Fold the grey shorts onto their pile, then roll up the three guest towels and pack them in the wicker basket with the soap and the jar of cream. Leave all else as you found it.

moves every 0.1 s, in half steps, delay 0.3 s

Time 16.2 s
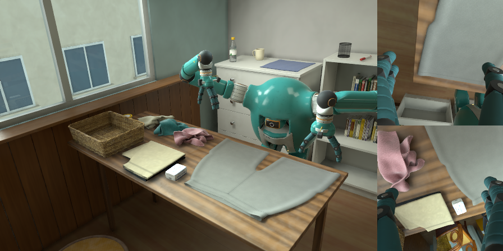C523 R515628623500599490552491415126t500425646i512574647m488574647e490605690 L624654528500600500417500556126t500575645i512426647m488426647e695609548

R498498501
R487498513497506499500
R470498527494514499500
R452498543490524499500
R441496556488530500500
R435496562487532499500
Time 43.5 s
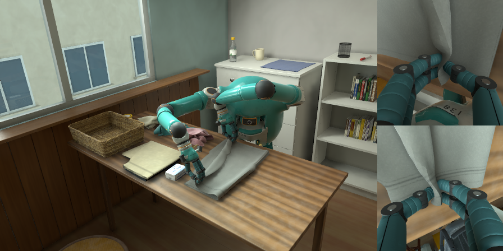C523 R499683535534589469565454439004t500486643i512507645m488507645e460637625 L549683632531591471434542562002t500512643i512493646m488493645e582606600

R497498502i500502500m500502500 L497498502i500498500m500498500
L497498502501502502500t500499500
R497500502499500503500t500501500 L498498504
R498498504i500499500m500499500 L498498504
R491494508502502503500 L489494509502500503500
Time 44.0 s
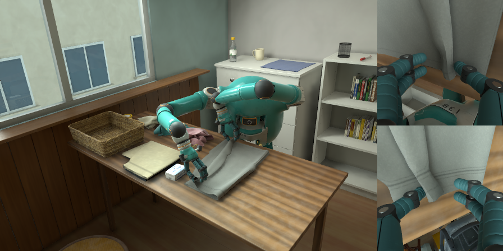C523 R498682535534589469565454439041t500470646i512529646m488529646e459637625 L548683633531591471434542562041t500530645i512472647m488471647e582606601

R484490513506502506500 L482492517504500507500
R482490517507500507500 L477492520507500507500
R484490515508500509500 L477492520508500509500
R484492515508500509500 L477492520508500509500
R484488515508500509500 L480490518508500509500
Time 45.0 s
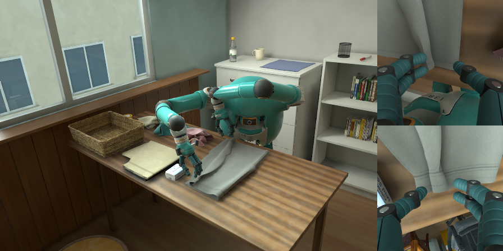C523 R492677542523595478569468435040t500471646i512528646m488528646e459630626 L540677640519596481430527566040t500529645i512472646m488472646e583604600

R508462531506500506500 L515462464512500511500
R511460536506500506500 L521462455510500512500
R513460537506500506500 L519462456509500511500e565492464
R514462536506500506500 L519462456509500511500
R510464534506500506500 L520464461509500511500
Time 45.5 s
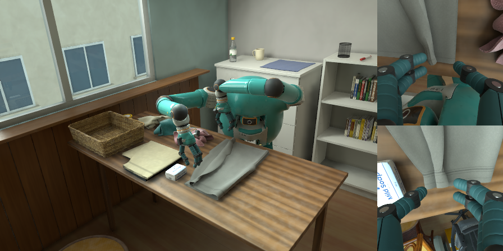C523 R493666548517597484571477433040t500471646i512528646m488528646e460624626 L540666635507599493428511568040t500529645i512472646m488472646e596602591

R506476520 L512478475506500506500
L503492491
hold
R500500500
R504504502501500502500t500496500i500504500m500504500 L500504500501498502500t500505500i500495500m500496500
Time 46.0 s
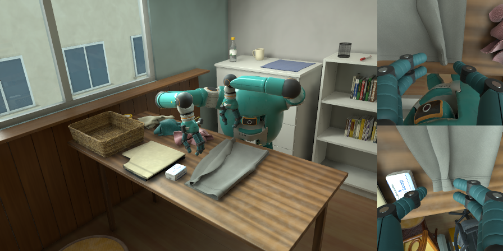C523 R495658555512599488572483432040t500471646i512528646m488528646e459621628 L545658626499600500427499569040t500529645i512472646m488472646e608602585

R517518503509496511500t500487500i500513500m500513500 L501518494507494507500t500513500i500487500m500487500
R532532505516492521500t500485500i500515500m500515500 L503534486510490512500t500514500i500486500m500486500
R541540504519490526500t500489500i500511500m500511500 L505540482513488516500
R540540507521490525500 L505540482513488516500t500505500
R540540510521492525500e550500455 L505542485513488516500
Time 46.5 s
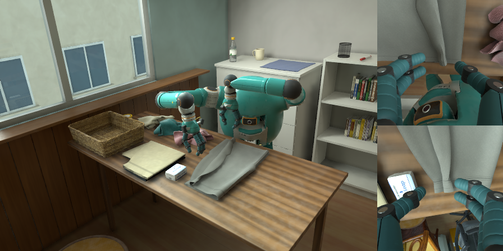C523 R497660556508599493574490433054t500464646i512535647m488535647e462621624 L544660625496600503426495567055t500537645i512465647m488465647e611605582

R540540510519492526500e554492458 L505542485512488518500
R540540510519490526500e560490456 L505540485512490518500
R536538507518492524500e560490460 L505540485512490514500
R522536505513494516500e541492475 L501536490508494509500
R508536502e515504490 L498532497
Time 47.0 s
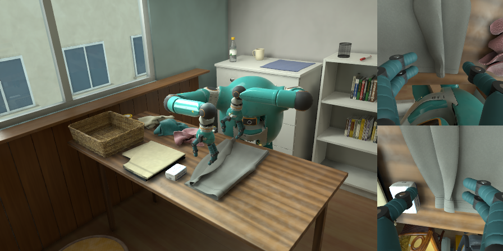C523 R508671559484598511578520441069t500456646i512542646m488542646e476621612 L545671621480597513421476556069t500544645i512458646m488458646e623618575

R500530500e501510497 L496528501
R498532501e496512501 L497530502
R499530498 L498528501
R498528501 L497526502
R488520510 L485518510
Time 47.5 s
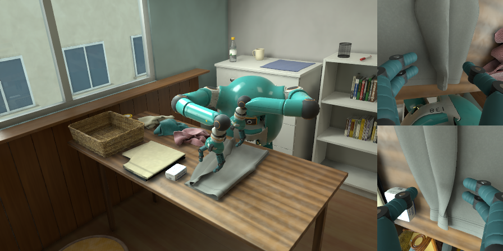C523 R511681560475595518578531446069t500456646i512543646m488543646e481622608 L544681619474595517420469552069t500544645i512458646m488458646e626625573

R477506520 L473504518
R472500526 L469500525
R470502527 L467502526
R472502526 L468502524e459494510
R472500526e470494524 L468502524
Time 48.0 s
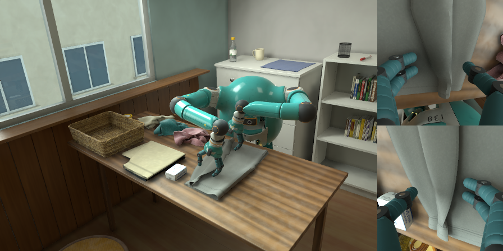C523 R508685562475595518578531446070t500456646i512543646m488543646e476623611 L541685622475595517420469552070t500544645i512457646m488457646e620626574

R472500526 L469500525
R470500524 L469500525
R473502525 L471500521i500501501
R473498525 L471496521
R472496523 L473494520
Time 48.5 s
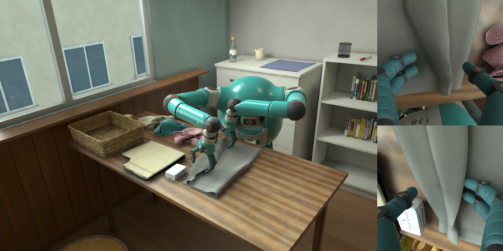C523 R501685569475595518578531445070t500456646i512543646m488543646e468622618 L533685629475595517420470552070t500544645i512456646m488457646e609625578

R472496523 L473492520
R475496524 L473492520
R475496524 L473492520
R474496522 L473492520i500500499
R475492521499500498500 L473488518
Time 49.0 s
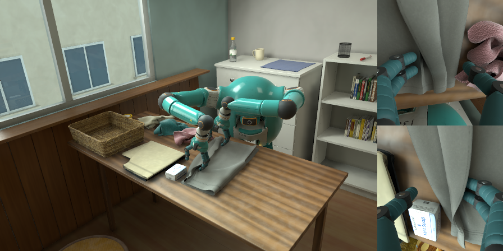C523 R494685576475595518578531446070t500456646i512544646m488543646e462621625 L525683635475595517420469552070t500544645i512457647m488457646e601624581

R482476519496500493500 L480472513496500493500
R489460517492500488500 L487456509491500487500
R493450514490500485500 L491450508490498485500
R494450513490500485500e479474545 L495450503490500485500
R497452517491502487500e481478544 L512452485492504488500
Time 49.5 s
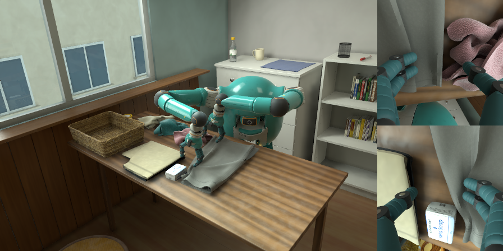C523 R488681582478596515579527445070t500456646i512543646m488543646e456619633 L519678639478596515419473553070t500544645i512457646m488457646e592619587

R497452521491504487500 L527452465495506492500
R498454523491506487500 L537454454496508493500
R497454521491506487500 L538454456496508493500
R497454524492504488500 L538454456496508493500
R497456521492504488500 L535456458496508493500
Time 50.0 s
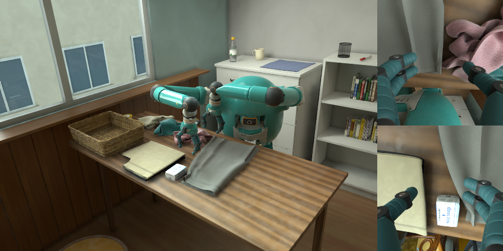C523 R487668586491599506580511442070t500456646i512543647m488543646e451614645 L522665635489599509419486556070t500544645i512457646m488457646e594610589

R499472513 L521472474
hold
hold
hold
R501502502500508500500t500496500i500504500m500504500 L505500489499492498500t500504500i500496500m500496500
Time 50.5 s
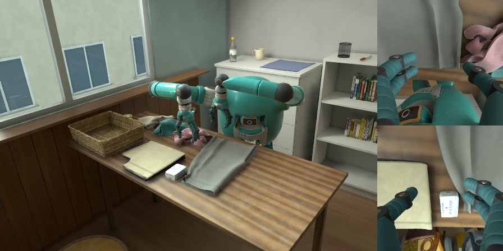C523 R487658591500600500579500438070t500456646i512543647m488543646e448613653 L530655626493600506422491561070t500544645i512457646m488457646e600606587

R502502503499516498500t500494500i500506500m500506500 L509500477499484498500t500506500i500494500m500494500
R504502507499524498500 L515502464499474498500
R507504507500530500500i500503500 L519504456498468497500
R509506506500534500500 L519504452499466496500
R509506506500534500500 L517504453499464496500
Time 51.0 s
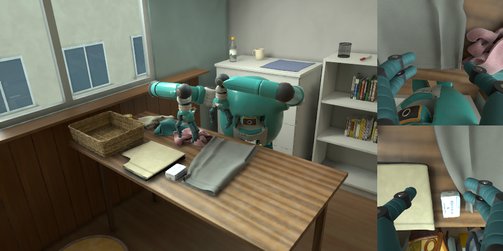C523 R487658591500600500574499432078t500452646i512547647m488547647e448613654 L531655622494600505417492555078t500548645i512453646m488453647e603606585

R507506507500534500500 L517506453498464497500
R510508508500534500500 L517508453498466497500
R510508508500534500500 L514508452499466496500
R509510506500534500500e501492504 L513508453499464496500
R509510506501534497500 L511508455498464497500
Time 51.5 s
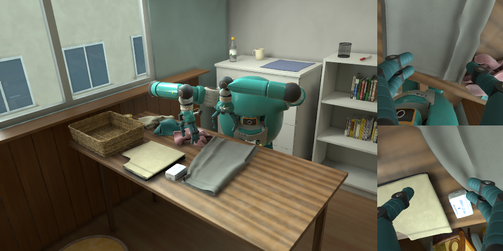C523 R490660593500600500549500413081t500450646i512549647m488549647e448613654 L536657609496600502403495525081t500550645i512452646m488451646e610606583

R512510507499534498500 L512510456498466497500
R512512507500534500500 L511510455498464497500
R511510505500534500500 L509512456498464497500e511498498
R511512505500534500500 L509512458499466498500e511498498
R512514504500534500500 L508514457500466500500e514502496
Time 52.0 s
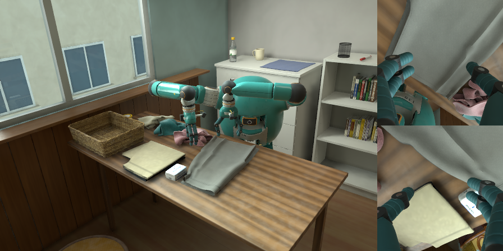C523 R493662595500600500519500402081t500450646i512549647m488549647e448612654 L539659597499600500400499493081t500550645i512452646m488451646e614606581

R515514505499534498500 L508516457500464500500
R515516505499534498500 L506520458500464500500
R515518505500534500500 L505522461500464500500
R514520503502534499500 L504526459500464500500
R516522502502534499500 L504528459500466500500
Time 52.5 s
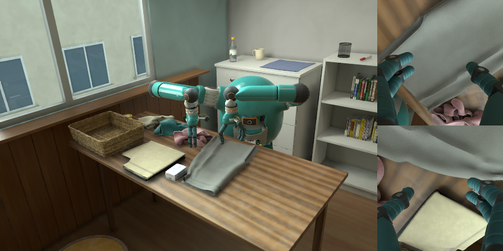C523 R496666596500600499487500401081t500450646i512549647m488549647e448613654 L541663585500600500408500460081t500550645i512452646m488451646e616607580

R517524503500534500500 L504528459500466500500
R518524502500534500500 L502530460498464501500
R517522501500534500500 L501530461498466501500
R514518500499528498500 L499526469500472500500
R511514502499518498500 L498518479500480500500
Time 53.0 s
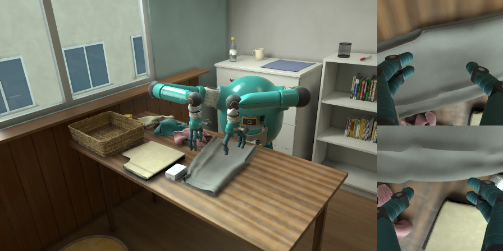C523 R500672597500600500456500410081t500450646i512549647m488549647e449614651 L542670574500600500426500433081t500550645i512452646m488451646e617611578

R504508502500510500500 L499510491
L501504497
R500500500
hold
L500500500500498500500
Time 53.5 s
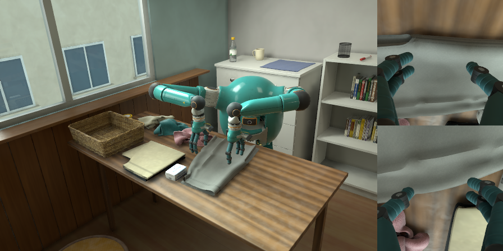C523 R503676597500600500440500420081t500450646i512549647m488549647e449615649 L542675568500600500440500420081t500550645i512452646m488451646e617614578

R502506499 L500504500
R503514498 L500512500
R505522497 L498522501
R507528496 L498526501
R508532497e506504487 L501528502
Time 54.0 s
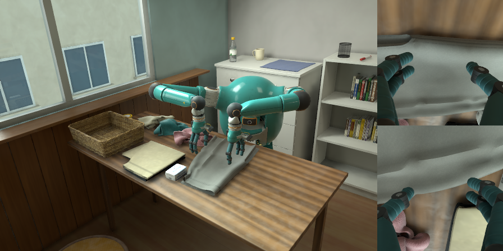C523 R503676597500600500440500420081t500450646i512549647m488549647e449615648 L542676568500600500441500419081t500550645i512452646m488451646e617614577

R508530497498498501500e505500489 L501528502
R507524496 L500524500
R505518497 L500518500
hold
hold
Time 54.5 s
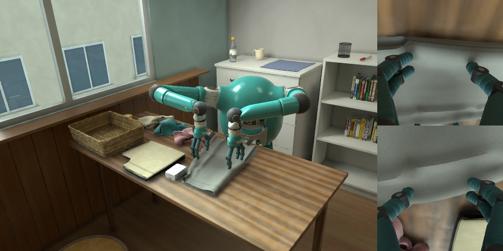C523 R505684596500600500441500420081t500450646i512549647m488549647e450616645 L542683569500600500441500419081t500550645i512452646m488451646e616618577

L500500500
R500500500
hold
R500504500 L500504500
R500506500 L500506500
R500506500 L500508500
R500506500 L500508500
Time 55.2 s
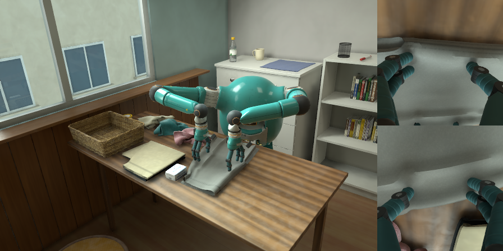C523 R505686596500600500441500419081t500450646i512549647m488549647e450617645 L542685568500600500441500419081t500550645i512452646m488451646e616619576

R500508500 L500508500
R500508500 Li500500501
R500508500 L500506500
R500506500 L500506500i500502501
R500506500
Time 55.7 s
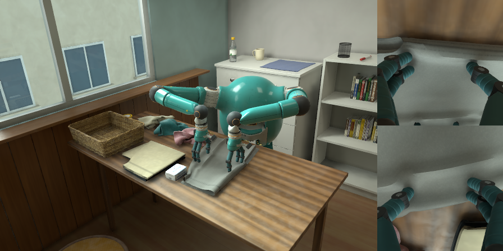C523 R505687596500600500441499419081t500450646i512549647m488549647e450618645 L542686569500600500441500419082t500550645i512450646m488451646e616619576

R500506500 L502504499t500501500
R500508500 L502504499
L499504498
L499504498i500501500
Rt500499500
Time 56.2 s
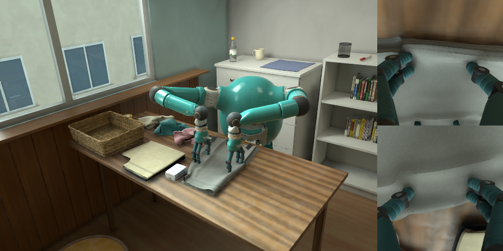C523 R506689596500600499441499419081t500450646i512549647m488549646e450618644 L542687569500600500441500419082t500550645i512451647m488451646e616620576

Li500502500
hold
Rt500504500i500496500m500495500 Lt500496500i500505500m500505500
Rt500505500i500495500 Lt500495500
Ri500495500m500495500 L499506498i500505500m500505500
R499506498i500495500m500494500 Li500505500m500505500
Ri500495500 L500506500t500498500i500505500m500505500
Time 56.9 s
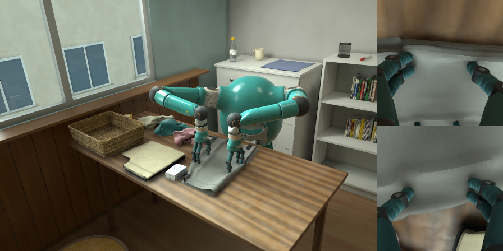C523 R506689596500600500441500419080t500451645i512548646m488548646e450618644 L542687569500600500441500419079t500549645i512452647m488453646e616620576

Rt500504500i500495500m500495500 Lt500497500i500505500m500505500
R498508501i500495500m500495500 Li500506500m500505500
Rt500505500i500495500m500495500 L499506498t500495500m500505500
R498506501t500505500i500495500m500495500 L499508498t500495500i500506500m500505500
Rt500506500i500495500m500495500 Lt500495500m500505500
Ri500495500m500495500 Lt500495500i500506501m500505500
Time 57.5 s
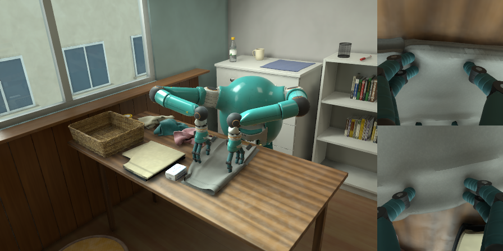C523 R506689596500600499441499419072t500453645i512542646m488542646e450618644 L542688569500600500441500419069t500544645i512456646m488460646e616620576

Rt500506500i500495500m500495500 Lt500495500m500505500
Ri500495500m500495500 Lt500495500i500506501m500505500
R499508498t500506500i500495500m500495500 Lt500495500m500505500
Ri500495500m500495500 Lt500495500i500501500m500505500
Lt500495500m500505500
R497506499t500505500i500495500m500495500 Lt500495500m500505500
Rt500505500 L501506497t500495500m500505500
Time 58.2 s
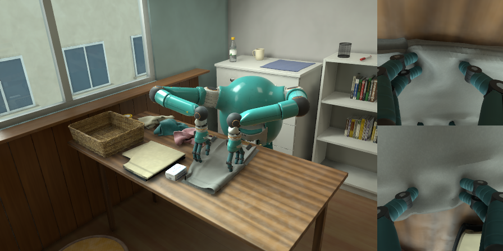C523 R506689596500600499441500419060t500458645i512536646m488536646e450618644 L542688569500600500441500419057t500536646i512458646m488465647e616620576

Ri500495500m500495500 Lt500495500
Rt500505500i500495500m500495500 L499508498t500495500m500505500
R500508500 Lt500494500m500505500
Rt500505500i500495500m500495500 Lt500494500m500505500
Rm500495500 Lt500494500i500500501m500505500
Rt500505500i500495500 Lt500494500m500506500
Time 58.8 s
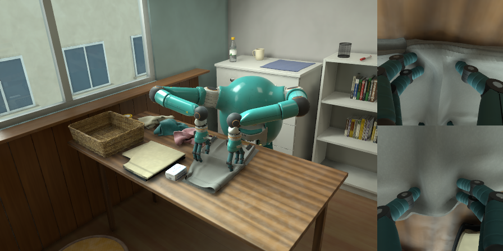C523 R506689596500600499441499419053t500461645i512532646m488532646e450618644 L542688569500600500441500419051t500531646i512458646m488468647e616620576

R497506499i500495500m500495500 Lt500494500
Rt500505500 Lt500493499m500506499
Ri500495500m500496500 L502508499t500493499m500506499
Rt500505500m500496500 Lt500493499
Ri500496500m500496500 Lt500494500m500506500
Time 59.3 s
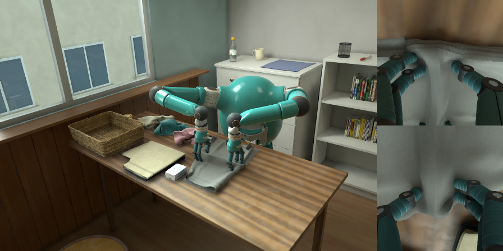C523 R506689596500600499441500419046t500464645i512527646m488527646e450618644 L542688569500600500441500419044t500525646i512458647m488470647e616620576

Rt500505500i500496500m500496500 Lt500494500
R499508498t500505500i500496500m500496500 Lt500494500m500506500
Ri500496500m500496500 Lt500494499m500506499
Rt500505500i500496500m500496500 Lt500494499m500507499
Rt500505500i500496500m500496500 Lt500494499
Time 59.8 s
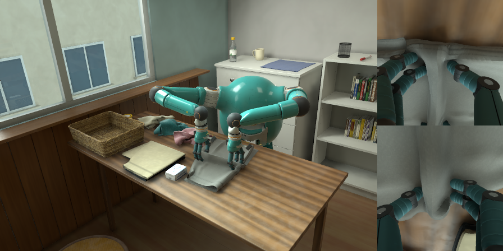C523 R506689596500600500441500419038t500467645i512522646m488522646e450618644 L542688569500600500441500419035t500518646i512458647m488473647e616620576

R497506499t500505500i500496500m500496500 Lt500494500
Rt500505500i500496500m500496500 Lt500495500m500502499
Rt500505500i500496500m500496500 Lt500495500i500499500
Rt500505500i500496500m500496500 Lt500494499
R500508500t500505500i500496500m500496500 L500506500t500494500m500501500
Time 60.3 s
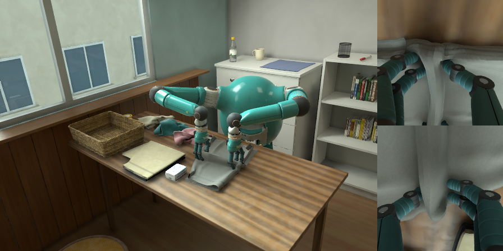C523 R506689596500600500441500419029t500471646i512517646m488517646e450618644 L542688569500600500441500419028t500511646i512459647m488474647e616620576

Rt500505499i500496500m500496500 L500508500t500494500
R497506499t500501499i500496500m500496500 Lt500494500
Ri500496500m500496500 Lt500493497i500506500m500506499
Ri500496500m500496500 Lt500481489i500517498m500517495
Rt500499500i500496500m500496500 Lt500472480i500528495m500527491
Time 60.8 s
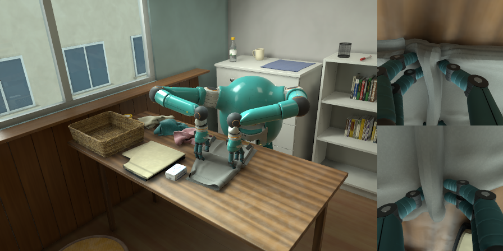C523 R506689596500600500441500419022t500474645i512512646m488513646e450618644 L542688569500600500441500419022t500505646i512458646m488473647e616620576

R500508500i500496500m500496500 Lt500473479i500528493m500527489
Ri500495500m500495500 Lt500476482i500523494
Ri500495500 Lt500477483m500527489
R498506501i500495500m500495500 Lm500527490
Rt500499501i500495500m500495500
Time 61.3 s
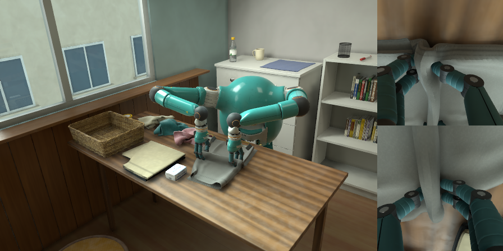C523 R506689596500600499441499419018t500472645i512507646m488508646e450618644 L542688569500600500441500419004t500495641i512470645m488478646e616620576

Ri500495500m500495500 L501508497
Rt500501500i500499499m500499499
Rt500515496i500490495m500490495 Li500521495
Rt500527490i500481489m500481489
R500508500t500534484i500475485m500475485
hold
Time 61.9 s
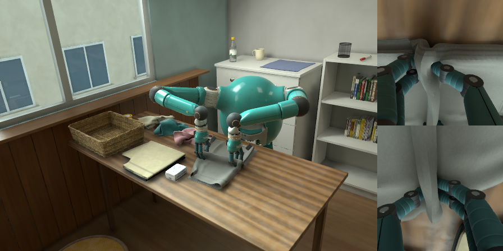C523 R505689596500600499441499419015t500472645i512503647m488504647e450618645 L542688569500600500441500419004t500495641i512470645m488478646e616620576

hold
Rt500529486
R497508499
hold
hold
L501508497
R497506499
hold
hold
R497508499
hold
hold
hold
hold
hold
hold
R497506499
hold
R497508499
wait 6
R497506499
hold
R497508499
hold
hold
R500492500499500503500 L501494497497500502500
R500474500496500505500 L501478497493500504500
R502452499491500508500 L502456496488500508500
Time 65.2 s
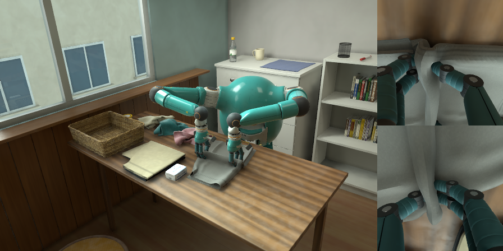C523 R506689596500600499441500419004t500478643i512498644m488500644e450618644 L542688569500600500441500419004t500495641i512471645m488478646e616620576

R503436501487500509500 L504436499487500509500t500476482m500528489
R504430502485500510500 L506430501485500510500i500519494
R503430501486500512500 L503430501483500511500t500476482
R503430501484498513500 L503428501482500512500
R504428499481498515500e509468503 L504428499480500513500
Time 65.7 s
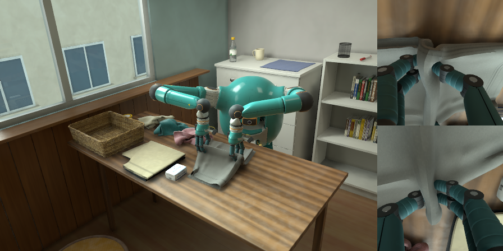C523 R506676596493599491441488420003t500478643i512498645m488499644e450614646 L542675568493599491441489420002t500495641i512473645m488478646e621612577

R504428499479500516500i500478486m500478487 L506428501478500514500
R504428499477500515500 L506430501479498516500
R504430499477498515500 L504430499479498516500e533458517
R503430498478496517500t500529486i500477486 L504430499477498515500
R504432495478496517500m500477486 L506430501477498515500
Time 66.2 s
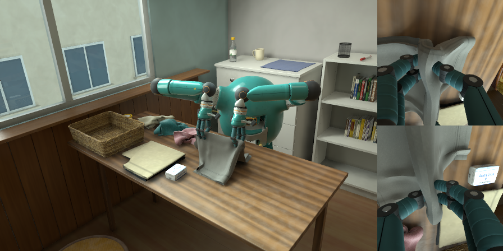C523 R507657595480594473445466424003t500479643i512499645m488500645e453607647 L543656568480594472445466424002t500495642i512473645m488478646e630602580

R504434495478498514500 L507432500478498514500
R506434494480498513500 L508434497480496513500
R503434491480496513500t500529486i500476485 L507436496480496513500m500528489
R503438483480494513500e515476497 L508438490480494513500e517490508
R505440475482492512500m500476485e515478497 L512438485481492510500e514496503
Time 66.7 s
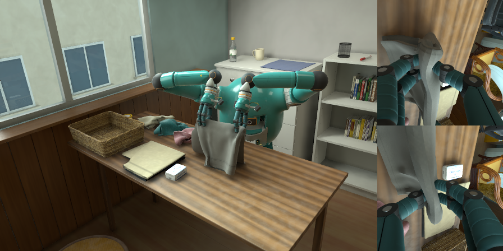C523 R507638593469583454453444431003t500479643i512499646m488500646e456600645 L544637567469583454453444432003t500495642i512473645m488478646e637592584

R507442467483492511500e513482494 L513442480482490509500
R505442461483490511500 L512442475482490509500e512496504
R505442456483488511500 L515442471482488509500e509502499
R505446453484486508500 L515446468482488509500
R504456459486488507500 L511456473486488507500
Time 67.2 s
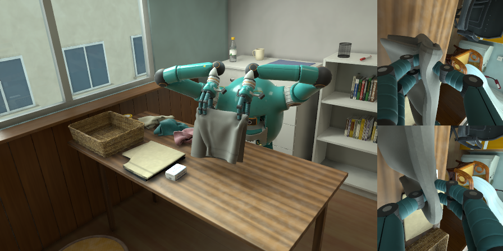C523 R508622585464571439465429439003t500479643i512499646m488500646e460595644 L547620562465570438464429440002t500495642i512473645m488478646e641590586

R502470470489492505500 L510470482491492504500
R502484484 L503484491494496502500
hold
hold
hold
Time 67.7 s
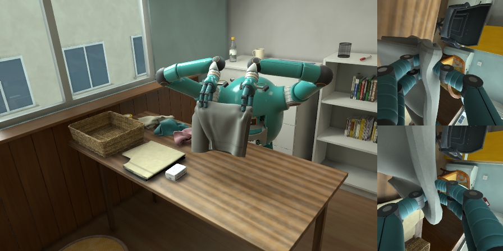C523 R509612576466562429474422444003t500479643i512499646m488500646e461594643 L550610556466561428473421445002t500495642i512473645m488478646e642589587

hold
hold
hold
hold
hold
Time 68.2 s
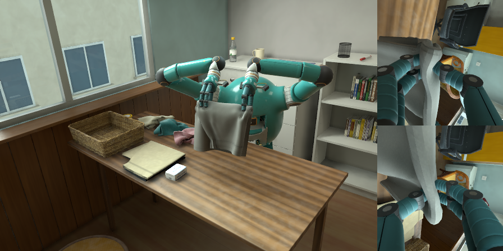C523 R509612576466562429474421444003t500479643i512499646m488500646e461594643 L550610556467561428473421445002t500495642i512473645m488478646e642589587

hold
hold
hold
hold
hold
